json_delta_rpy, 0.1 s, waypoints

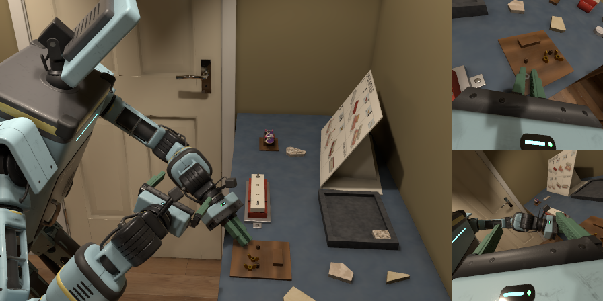R 454 -222 1088, 27 96 -7, 90 -28 -34, 110. L 592 -117 871, 67 -47 -57, -58 -82 0, 11. Base. Camera 613 -1084 1662, -7 88 -48, 100 8 0

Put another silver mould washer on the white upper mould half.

{"right": {"position": {"x": 0.2, "y": 0.0, "z": -0.1}}, "left": {"position": {"x": 0.0, "y": 0.7, "z": -1.1}, "rotation": {"roll": 0.7, "pitch": 0.0, "yaw": 0.7}, "grip": 0.07}, "base": {"forward": 0.2, "left": 0.0, "turn_left": 0.0}}
